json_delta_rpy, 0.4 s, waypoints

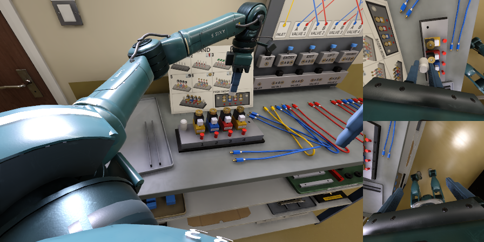R 349 -51 1206, 0 0 -100, 0 -100 0, 110. L 573 289 1098, 0 0 -100, -82 -57 0, 24. Base. Head 46 40. Camera 89 61 1355, 54 55 -64, 72 -70 0

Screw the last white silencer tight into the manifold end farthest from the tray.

{"right": {"position": {"x": 0.1, "y": -0.2, "z": -0.1}, "rotation": {"roll": 0.0, "pitch": 0.1, "yaw": 0.0}}, "left": {"position": {"x": 50.3, "y": -63.0, "z": 0.0}, "rotation": {"roll": -0.1, "pitch": -0.2, "yaw": 8.7}, "grip": 0.00}, "base": {"forward": 0.0, "left": 0.1, "turn_left": 0.0}, "head": {"pan": -0.1, "tilt": 0.0}}
